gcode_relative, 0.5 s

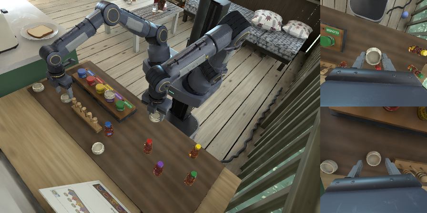R 642 -276 838, 0 0 -100, -27 96 0, 68. L 473 176 942, -12 -2 -99, -20 98 1, 50. Base. Camera 888 457 1577, -55 -35 -75, -66 74 13

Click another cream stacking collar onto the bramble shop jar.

T1 G91 G1 X-0.1 Y-0.8 Z-3.1 A-0.1 B0.1 C-0.1 S68.5
T2 G91 G1 X17.3 Y-141.3 Z-27.3 A0.2 B-0.3 C-2.3 S37.8
